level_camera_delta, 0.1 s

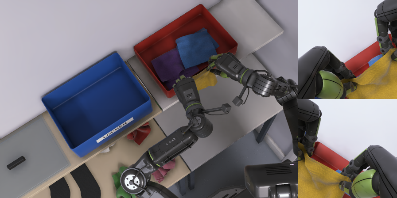R 94 1416 679, -50 80 34, -55 -60 58, 0, tips 15 37 125, 23 51 126, 4 54 125, -13 47 122, -27 49 109. L 7 1417 626, -10 80 59, 30 59 -75, 0, tips 16 -36 125, 22 -51 126, 3 -50 126, -13 -47 122, -27 -49 109. Base. Camera 1932, -9 92 37, 100 10 0

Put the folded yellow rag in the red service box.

R497502505500500500500t501516494i497488495m500496498r500500500l500500500 L496502505500500500500t503467485i497519491m502509495r500499500l500500500 B522500500
